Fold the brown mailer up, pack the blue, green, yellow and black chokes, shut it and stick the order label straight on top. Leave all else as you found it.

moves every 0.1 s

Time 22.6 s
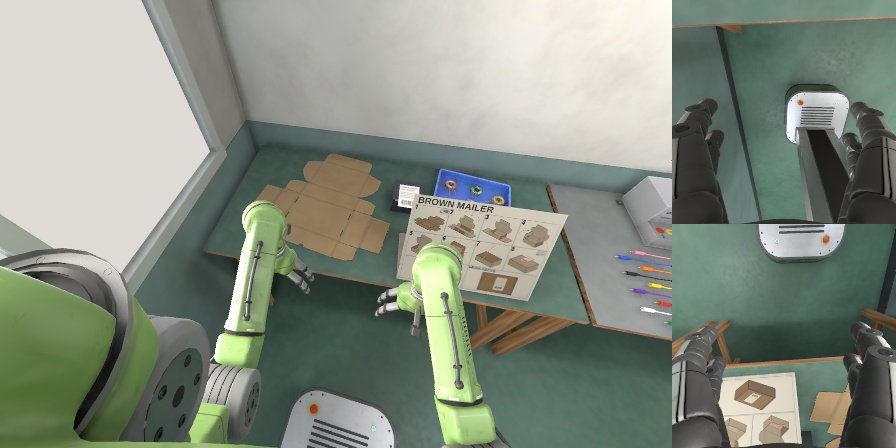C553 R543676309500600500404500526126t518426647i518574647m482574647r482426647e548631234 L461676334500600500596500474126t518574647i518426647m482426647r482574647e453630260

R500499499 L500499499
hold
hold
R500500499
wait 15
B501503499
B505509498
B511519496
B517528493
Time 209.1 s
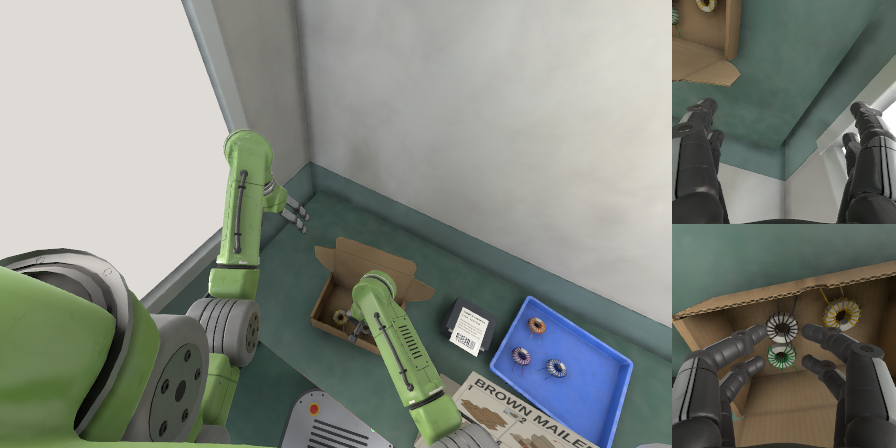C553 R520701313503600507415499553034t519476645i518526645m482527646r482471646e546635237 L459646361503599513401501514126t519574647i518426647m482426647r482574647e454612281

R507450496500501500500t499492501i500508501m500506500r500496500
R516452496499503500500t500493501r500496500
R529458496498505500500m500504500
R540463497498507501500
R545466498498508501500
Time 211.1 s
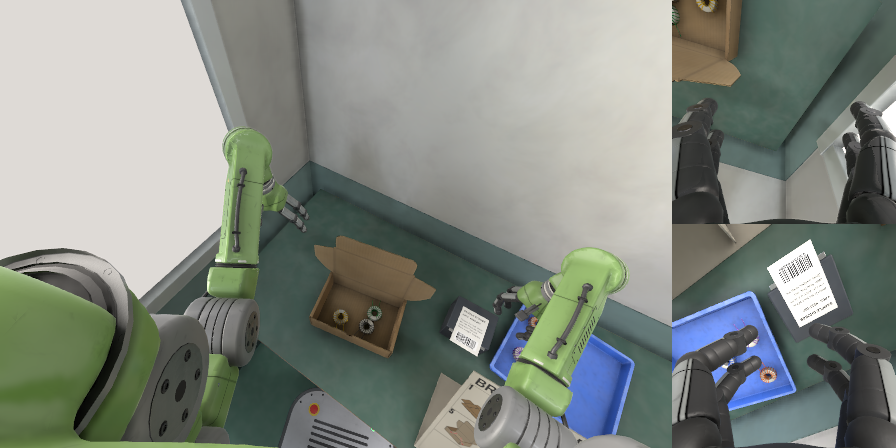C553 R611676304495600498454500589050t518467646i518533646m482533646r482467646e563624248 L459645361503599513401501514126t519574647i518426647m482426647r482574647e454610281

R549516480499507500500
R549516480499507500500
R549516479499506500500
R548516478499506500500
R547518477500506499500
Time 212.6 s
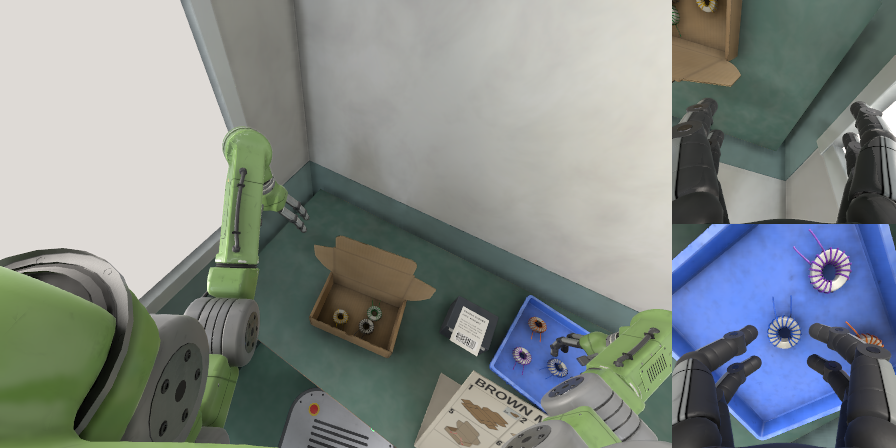C553 R654705286492600496471502596050t518467646i518533646m482533646r482467646e592625253 L459645361503599513401501514126t519574647i518426647m482426647r482574647e454610281

hold
hold
R499499500
R498499500
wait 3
R500510498500505500500
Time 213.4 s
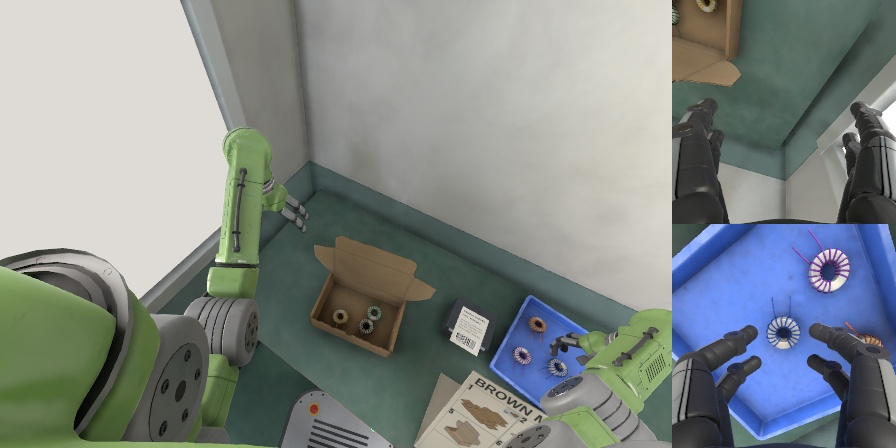C553 R653705286492600496471502596050t518467646i518533646m482533646r482467646e592626253 L459645361503599513401501514126t519574647i518426647m482426647r482574647e454610281

R501521497500508499500
R501524497500507499500
R501519498t500502500i500498500m500498500r500502500
R499514499500501500500t500505499i500493499m500493499r500506499
R499509499t500502500i500499500m500498500r500502500
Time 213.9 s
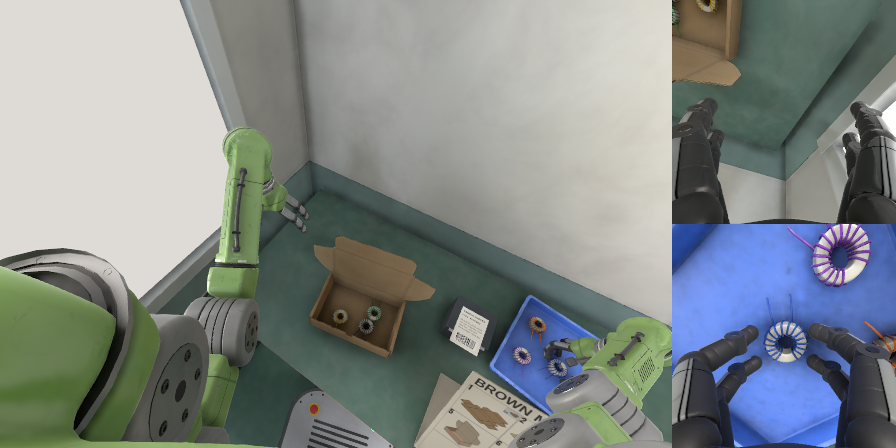C553 R654716285492600496480502598046t518469646i518531646m482531646r482469646e595626254 L458645361503599513401501514126t519574647i518426647m482426647r482574647e453610281

Rt500505499i500493499m500492499r500507499
R499500499t500499501i500502501m500502501r500499501
Rr500498501
Rt500501501i500499501m500499501r500501501
Rt500505500i500495500m500496500r500505500
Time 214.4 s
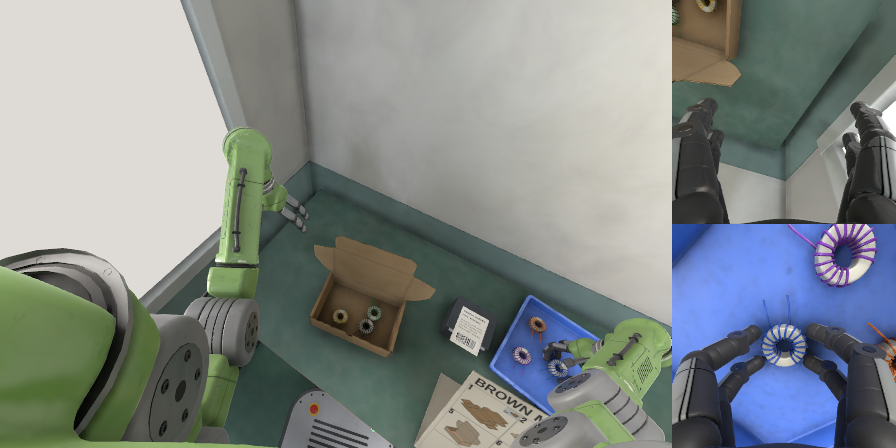C553 R654717285492600497480502598043t518470647i518530647m482528646r482470647e595626255 L459645361503599513401501514126t519574647i518426647m482426647r482574647e454610281

Rm500495500r500505500
Rt500506500i500494500m500495500r500505500
Rt501500500i500499500m500495500r500505500
Rm500495500r500505500
Rt500508498i500490497m500492498r500508498
Rt500522492i500470488m500473488r500527488
Rt500533485i500456476m500459476r500542476
